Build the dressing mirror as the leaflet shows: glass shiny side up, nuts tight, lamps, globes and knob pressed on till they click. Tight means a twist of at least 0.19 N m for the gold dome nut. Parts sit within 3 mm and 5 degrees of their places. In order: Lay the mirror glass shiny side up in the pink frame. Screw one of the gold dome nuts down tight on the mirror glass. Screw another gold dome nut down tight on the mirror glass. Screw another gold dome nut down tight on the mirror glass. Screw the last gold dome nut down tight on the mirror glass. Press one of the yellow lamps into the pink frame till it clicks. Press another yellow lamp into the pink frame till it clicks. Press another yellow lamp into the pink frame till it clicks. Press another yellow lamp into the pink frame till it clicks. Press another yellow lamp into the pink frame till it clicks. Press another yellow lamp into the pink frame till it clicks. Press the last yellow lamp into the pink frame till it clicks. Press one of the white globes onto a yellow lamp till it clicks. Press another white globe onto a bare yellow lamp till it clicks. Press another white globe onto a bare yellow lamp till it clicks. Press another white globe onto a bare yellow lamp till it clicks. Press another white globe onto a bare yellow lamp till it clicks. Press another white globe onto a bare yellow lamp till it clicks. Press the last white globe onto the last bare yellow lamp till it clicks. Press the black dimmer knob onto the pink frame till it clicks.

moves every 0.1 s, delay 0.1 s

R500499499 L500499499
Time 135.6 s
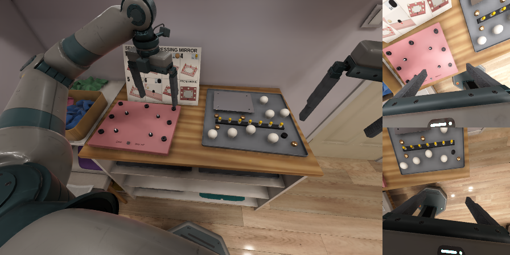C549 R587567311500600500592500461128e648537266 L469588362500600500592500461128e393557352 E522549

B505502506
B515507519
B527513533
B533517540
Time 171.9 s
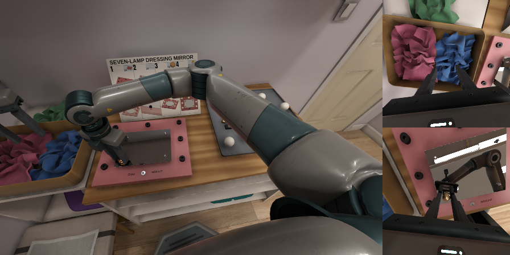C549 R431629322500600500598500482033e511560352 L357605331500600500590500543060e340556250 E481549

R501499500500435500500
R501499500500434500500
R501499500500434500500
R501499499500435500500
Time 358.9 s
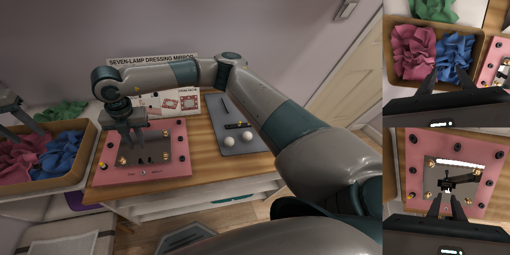C549 R452617331499600500599501513029e529557358 L357605331500600500590500543060e340556250 E481549

R566499525
R566499525
R565500525
R565500525
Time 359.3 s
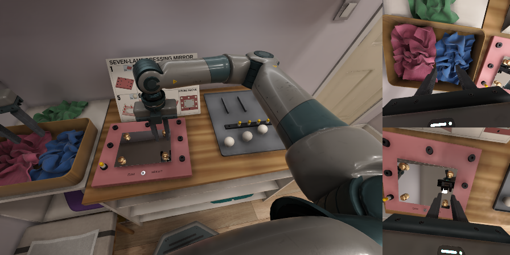C549 R474617340499600500599501513029e553558361 L357605331500600500590500543060e339556249 E481549

R565500525
R565499525
R565499525
R565499525
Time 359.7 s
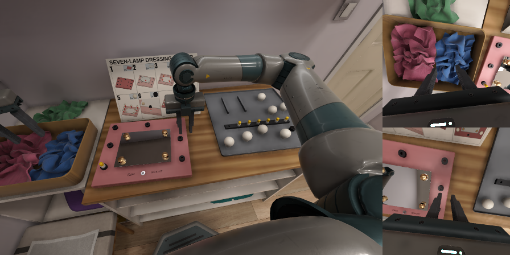C549 R497617349499600500599501513029e578558359 L357605331500600500590500543060e339556249 E481549

R565500525
R565500525
R565499525
R565499526e553495470
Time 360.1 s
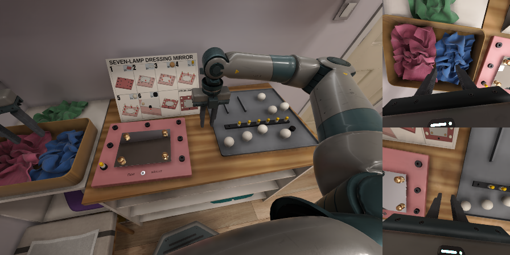C549 R519617358499600500599501513029e601558351 L357604331500600500590500543060e339556249 E481549

R565501525e551493468
R565503525
R562506524
R558509523
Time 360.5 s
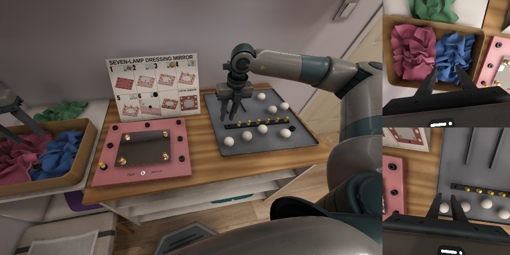C549 R542618367499600499599501513029e620556339 L357605331500600500590500543060e339556249 E481549

R548513519
R537516514
R522516508
R512514504
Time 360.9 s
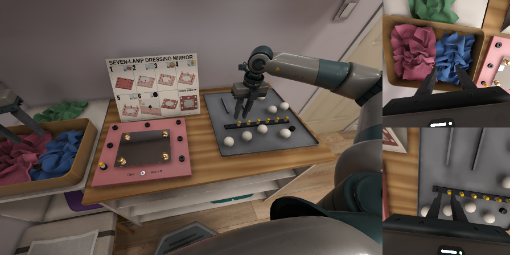C549 R558623373499600499599501513029e630557330 L357604331500600500590500543060e339556249 E481549

R504508501
hold
hold
hold
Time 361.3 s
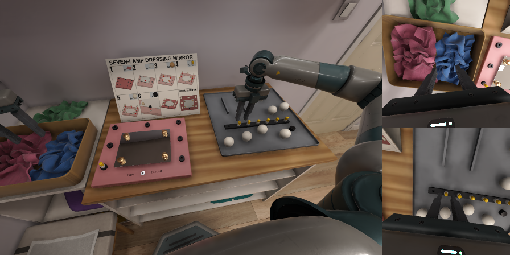C549 R560626374500600500599500513029e632558328 L357605331500600500590500543060e339556249 E481549

hold
hold
hold
R499499499
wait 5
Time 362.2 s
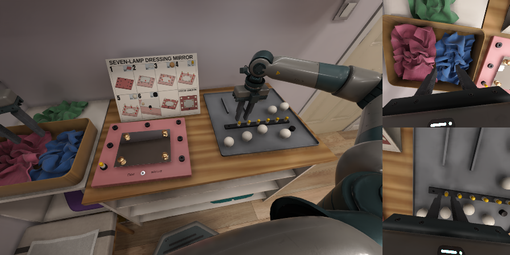C549 R560626374500600500599500513029e632558328 L357605331500600500590500543060e339556250 E481549

hold
R500506499
R500513499
R501521499
R501523500
R500520499
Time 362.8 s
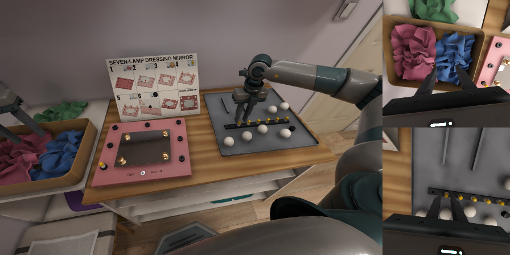C549 R560630374500600500599500513029e632559328 L357605331500600500590500543060e339556250 E481549

R500514499
R500508499
R500503499
hold
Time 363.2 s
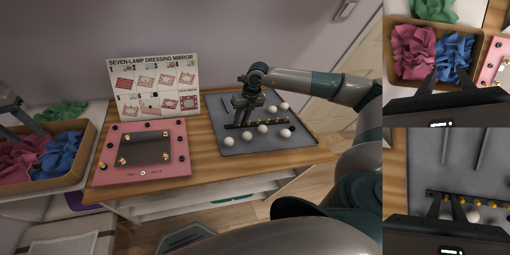C549 R560636374500600500599500513029e631562328 L357605331500600500590500543060e339556249 E481549

R500499499501500500471
hold
hold
hold
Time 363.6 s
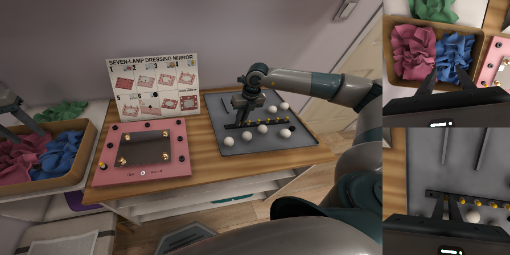C549 R560636374500600500599500513013e631562328 L357605331500600500590500543060e339556249 E481549

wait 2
R500491499
R500480499
R497463499
R491451497e494482508
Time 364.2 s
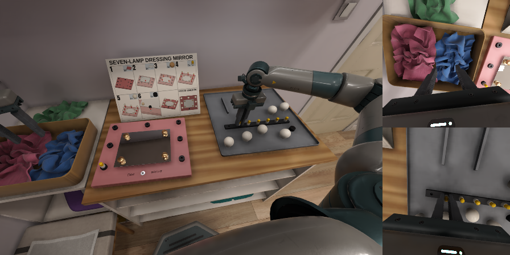C549 R560634374500600501599500513013e632561328 L357605331500600500590500543060e339556249 E481549

R474453493
R457464489
R442480485
R436491484
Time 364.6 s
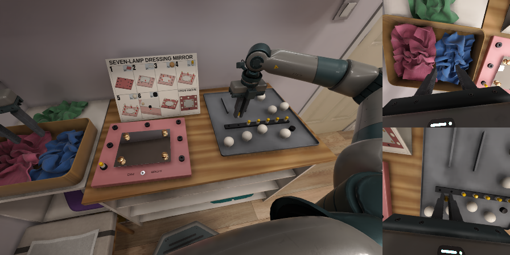C549 R552619372500600501599500513013e627556333 L357604331500600500590500543060e339556250 E481549

R433497483
R433499483
R433499484
R433499484e440502530
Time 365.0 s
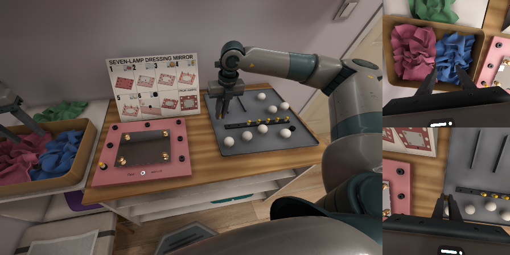C549 R529617367501600500599499513013e611557345 L357604331500600500590500543060e339556249 E481549

R433499484e438501527
R433499483e435500524
R433500483
R433499483
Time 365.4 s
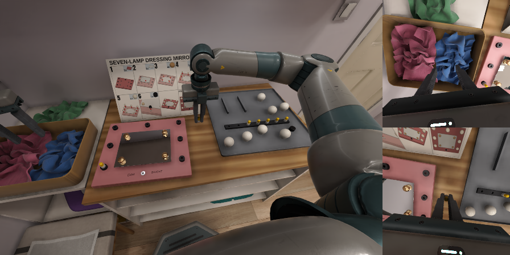C549 R505617362501600500599499513013e589557356 L357605331500600500590500543060e339556249 E481549

R433499483
R434499483500500501500
R434499484
R434499484
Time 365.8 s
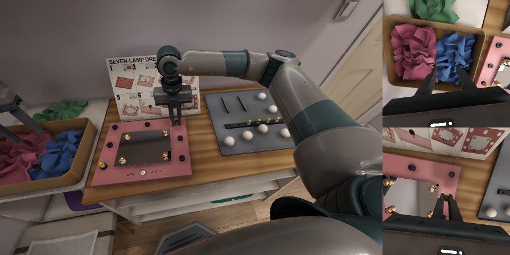C549 R481616356501600500599499512013e565557361 L357604331500600500590500543060e339555249 E481549

R434499484
R434499484
R434499484
R434499484
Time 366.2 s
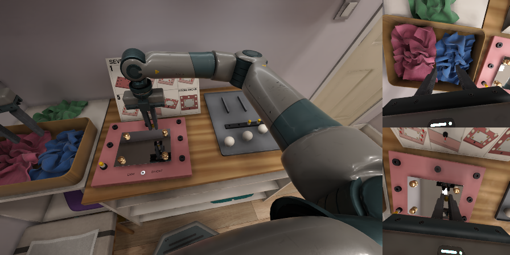C549 R458616351501600500599499512013e541557361 L357604331500600500590500543060e339555249 E481549

R434500484
R435502484
R437505484
R441509485
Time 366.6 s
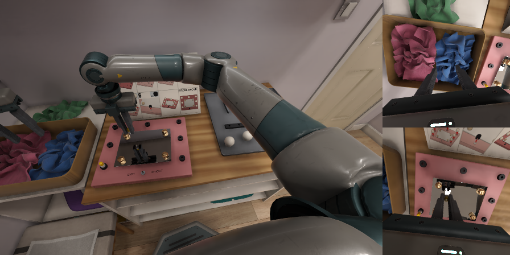C549 R434616346501600500599499512013e518556355 L357604331500600500590500543060e340555250 E481549

R451513488
R463516491
R478516495
R489513497
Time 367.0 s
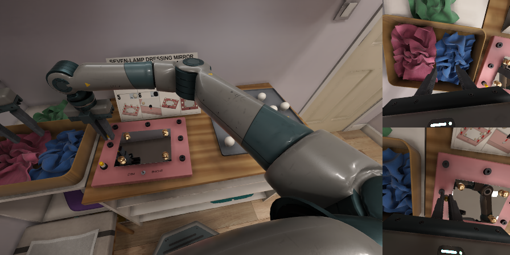C549 R416621342501600500599499512013e500557346 L358604331500600500590500543060e340555250 E481549

R497507499
hold
hold
hold
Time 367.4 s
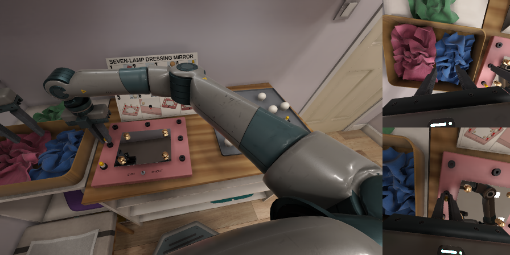C549 R412624341500600500599500513013e498559345 L358604331500600500590500543060e340555250 E481549

hold
hold
R502499500
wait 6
R502503500
R502507500
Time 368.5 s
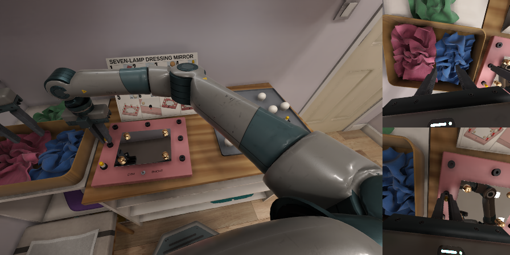C549 R413624341500600500599500513013e498559345 L358604331500600500590500543060e340555250 E481549

R502510500
R501510500
R501508499
R501507499
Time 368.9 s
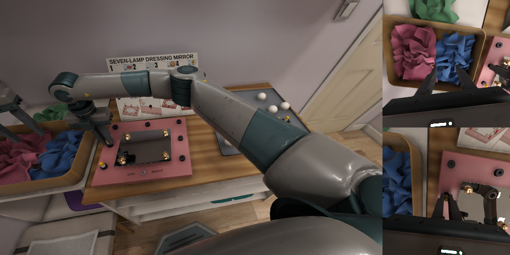C549 R413628341500600500599500512013e498561345 L357604331500600500590500543060e340555250 E481549

R502506499
R501505499
hold
R502503500
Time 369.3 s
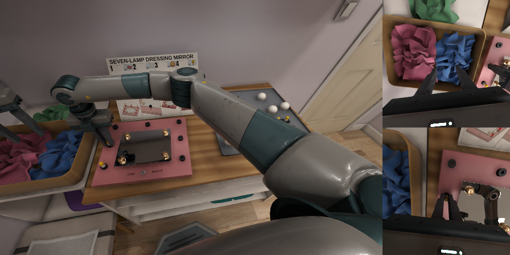C549 R413630341500600500599500512013e498562345 L357604331500600500590500543060e340556250 E481549

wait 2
R502500500
R502498500
hold
R502497500
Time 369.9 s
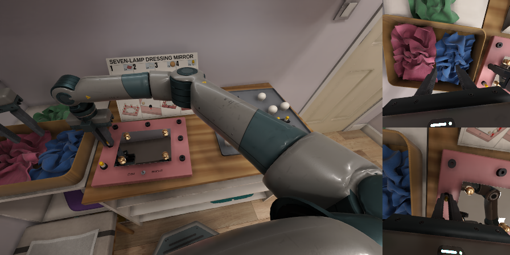C549 R413630341500600500599500513013e498562345 L357604331500600500590500543060e340556250 E481549

hold
hold
R502497500500500500516
hold
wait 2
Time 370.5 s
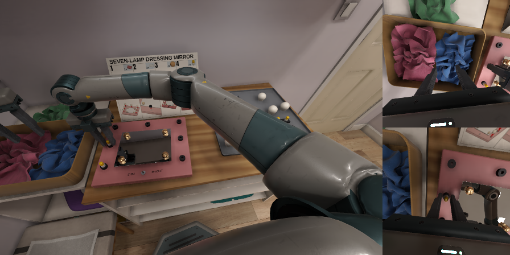C549 R413629341500600500599500512029e498562345 L358604331500600500590500543060e340555250 E481549

hold
hold
hold
R501491499
R502482499
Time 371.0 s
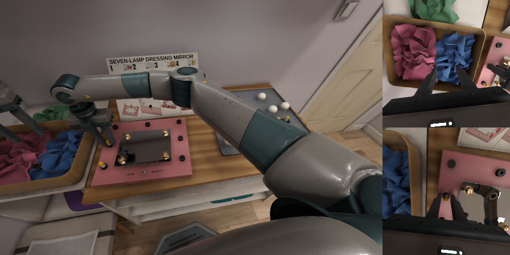C549 R413629341500600500599500513029e498562345 L357604331500600500590500543060e340555250 E481549

R510469501
R521462504
R539470508
R555483511
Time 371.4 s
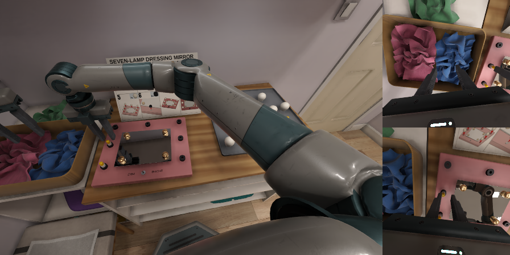C549 R417619342500600500599500513029e501557347 L358604331500600500590500543060e340555250 E481549

R564495513
R567498514
R568499514
R568500514
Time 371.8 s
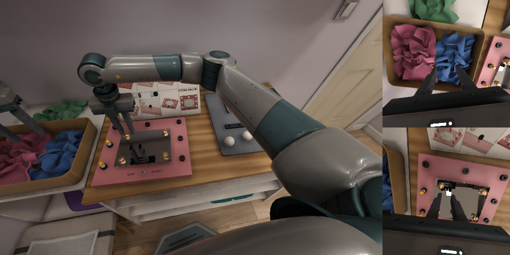C549 R438616347499600501599501513029e520555356 L357604331500600500590500543060e340555250 E481549

R568500513
R568500513
R568500514
R568500514
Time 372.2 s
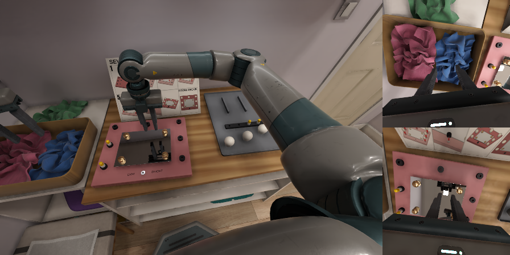C549 R461616352499600501599501513029e543556361 L357604331500600500590500543060e339555249 E481549

R568500514
R568500514
R568500514
R568500514
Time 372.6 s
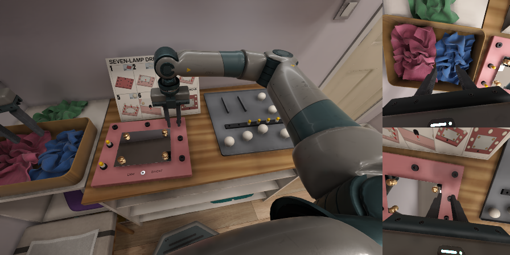C549 R485617357499600500599501513029e567557361 L357604331500600500590500543060e339556249 E481549

R567499513
R567499513
R567499513
R567500514
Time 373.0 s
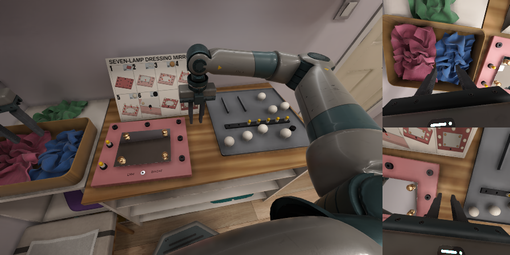C549 R508617362499600500599501513029e590557355 L357604331500600500590500543060e339556249 E481549

R567500514
R567500514
R567499514e551494468
R567499514
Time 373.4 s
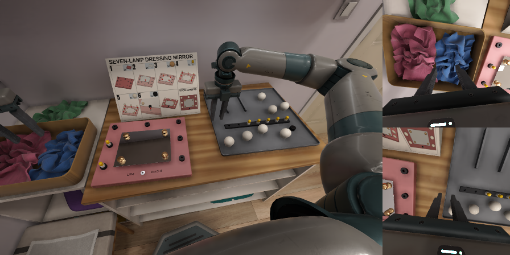C549 R531617367499600500599501513029e611557345 L357604331500600500590500543060e339556249 E481549

R566501514
R566503513
R563506513
R559509512
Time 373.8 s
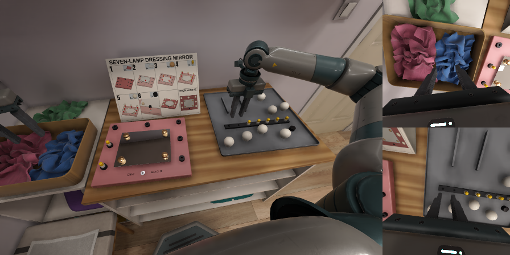C549 R554618372500600500599501513029e627556333 L357604331500600500590500543060e339556249 E481549

R548513510
R537517507
R522516504
R512513502
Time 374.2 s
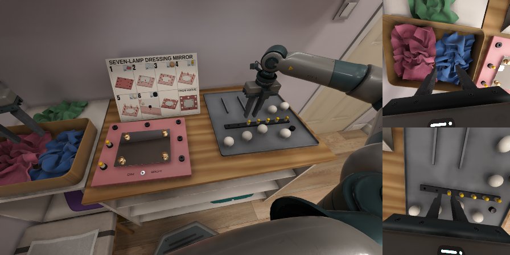C549 R570623375500600500599500513029e637556323 L357604331500600500590500543060e339556250 E481549

R504507500
R501503499
hold
hold
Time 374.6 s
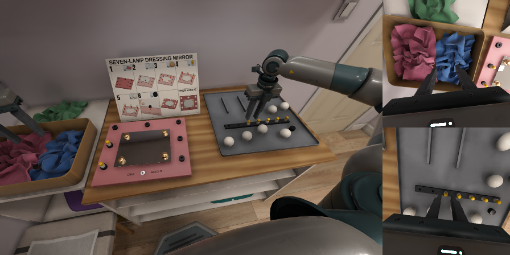C549 R572626376500600500599500513029e638557321 L357604331500600500590500543060e339556250 E481549

hold
hold
hold
R499499499
R498499499
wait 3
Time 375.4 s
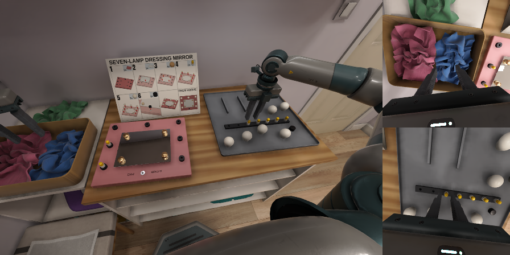C549 R572626375500600500599500513029e638557322 L357604331500600500590500543060e339556250 E481549

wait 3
R501505499
R501512498
R501520498
R501523499
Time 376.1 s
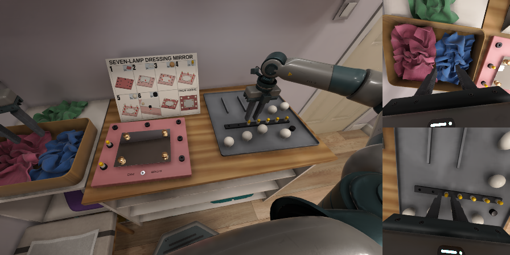C549 R572629375500600500599500513029e638557321 L357604331500600500590500543060e339556250 E481549

R500520499e498503502
R500514499
R500507499
hold
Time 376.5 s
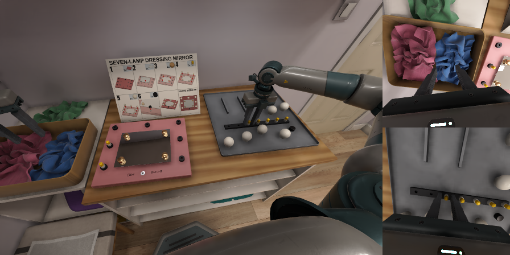C549 R572636375500600500599500513029e637559322 L357605331500600500590500543060e339556250 E481549

hold
R500499499500501500471
hold
hold
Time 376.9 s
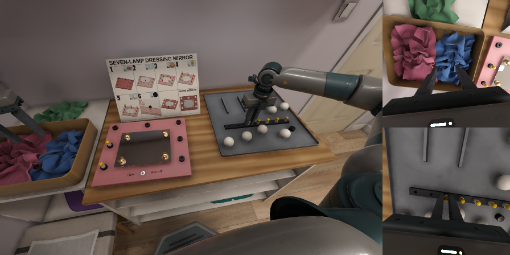C549 R572637375500600500599500512014e637559322 L357605331500600500590500543060e339556250 E481549

hold
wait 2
R500491499
R500481499
R497463499
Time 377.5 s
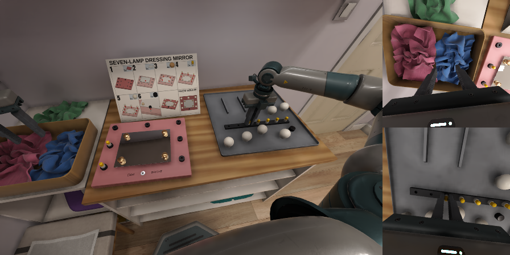C549 R572635375500600500599500512013e637559322 L357605331500600500590500543060e339556249 E481549

R491451499
R473453498
R455465496
R441480495e464497538
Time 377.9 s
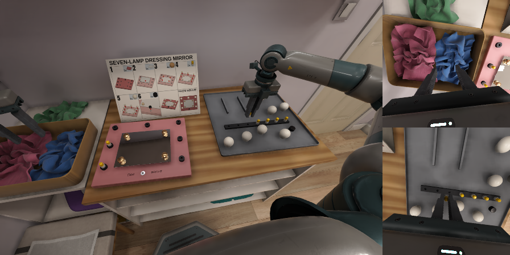C549 R566620375500600500599500512013e636556323 L357605331500600500590500543060e339556250 E481549

R434490495
R432496495
R432499494
R432499494
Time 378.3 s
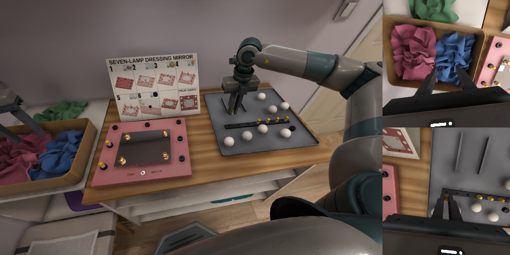C549 R544616374501600500599499512013e623555337 L357604331500600500590500543060e339556250 E481549

R431499495
R431499495
R431499495
R432499494e439501525
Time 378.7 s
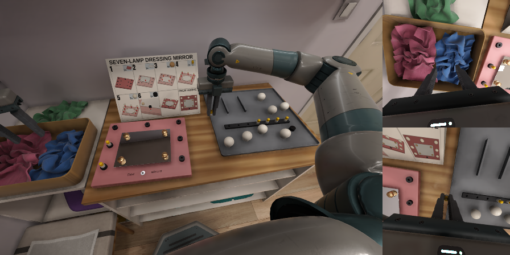C549 R520616372501600499599499512013e604557349 L357604331500600500590500543060e339556249 E481549

R432499494e437499522
R432499495
R432500495
R432499495
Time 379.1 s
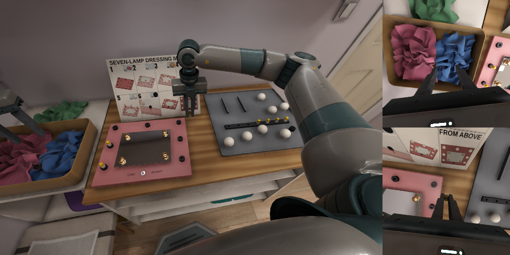C549 R495617371501600499599499512013e582557358 L357605331500600500590500543060e339556249 E481549

R432499495
R432499495
R432499495
R432499495
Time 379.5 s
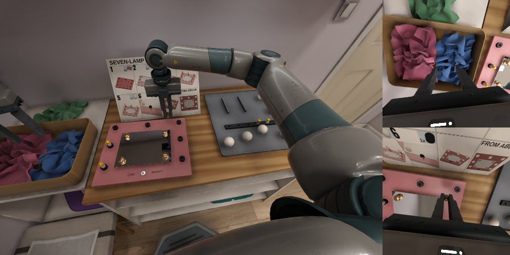C549 R471617370501600499599499512013e558557361 L357605330500600500590500543060e339556249 E481549

R432499495
R432499495
R433499495
R433500495
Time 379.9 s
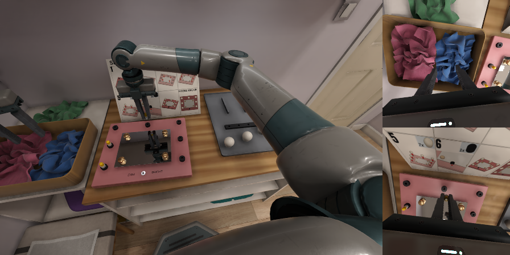C549 R447617368501600499599499512013e534556359 L357605330500600500590500543060e339556249 E481549

R433502495
R435505495
R440508496
R450512497
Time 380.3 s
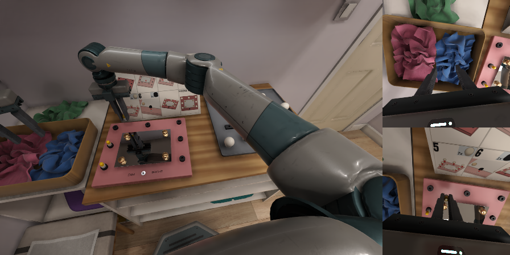C549 R423618367501600499599499512013e509555351 L357605331500600500590500543060e340556249 E481549

R462515498
R477515499
R489513500
R497508500
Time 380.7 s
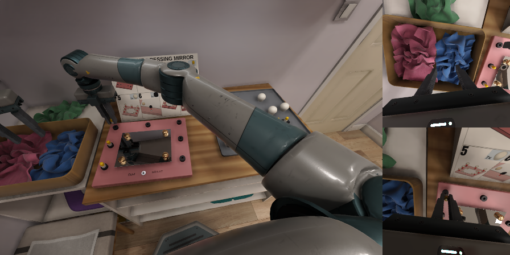C549 R410624366501600499599499512013e492556341 L358605331500600500590500543060e340556250 E481549

hold
hold
hold
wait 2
R503498499
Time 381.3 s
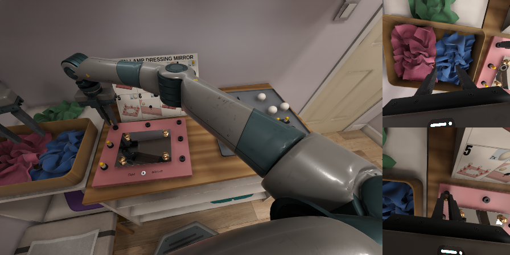C549 R409625367500600500599500512013e491557340 L358605331500600500590500543060e340556249 E481549

R504498499
hold
hold
hold
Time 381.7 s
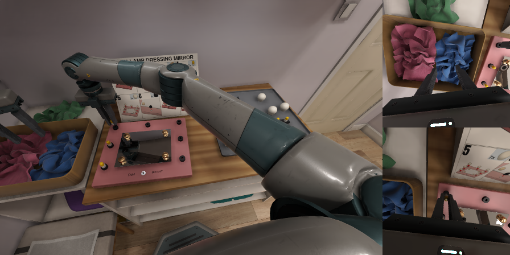C549 R410625366500600500599500512013e491557341 L358605331500600500590500543060e340556249 E481549

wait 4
R501504499
R501508499
R501510499
R501509499
